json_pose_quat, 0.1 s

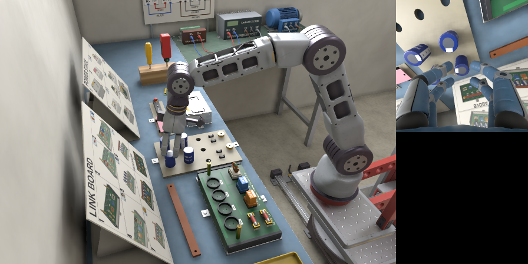R 910 -132 75, 15 -3 -99, 35 94 2, 32, tips 18 -24 147, 18 24 147, -18 24 147, -18 -24 147. Base. Camera 1037 591 715, -23 -75 -62, -96 29 0
{"arm": {"position": [0.910, -0.132, 0.075], "rotation": [0.079, 0.177, 0.981, -0.003], "gripper": 0.032, "thumb": [0.018, -0.024, 0.147], "index": [0.018, 0.024, 0.147], "middle": [-0.018, 0.024, 0.147], "ring": [-0.018, -0.024, 0.147]}, "base": [0.000, 0.000, 0.000]}

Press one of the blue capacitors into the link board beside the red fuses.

{"arm": {"position": [0.915, -0.133, 0.063], "rotation": [0.013, 0.170, 0.985, -0.003], "middle": [-0.018, 0.025, 0.147]}}
